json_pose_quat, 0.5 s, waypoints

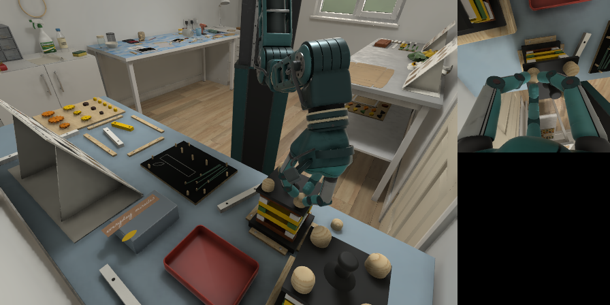R 539 155 168, -11 -4 -99, -87 -48 12, 15, tips 0 -16 152, 14 8 152, -14 8 153. Base. Camera 900 75 501, -80 -17 -58, -23 97 3
{"arm": {"position": [0.539, 0.155, 0.168], "rotation": [0.048, 0.858, -0.510, -0.038], "gripper": 0.015, "thumb": [0.000, -0.016, 0.152], "index": [0.014, 0.008, 0.152], "middle": [-0.014, 0.008, 0.153]}, "base": [0.000, 0.000, 0.000]}

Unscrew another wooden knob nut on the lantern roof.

{"arm": {"position": [0.538, 0.154, 0.159], "rotation": [0.046, 0.866, -0.496, -0.041], "gripper": 0.014, "thumb": [0.000, -0.015, 0.153], "middle": [-0.013, 0.008, 0.153]}}
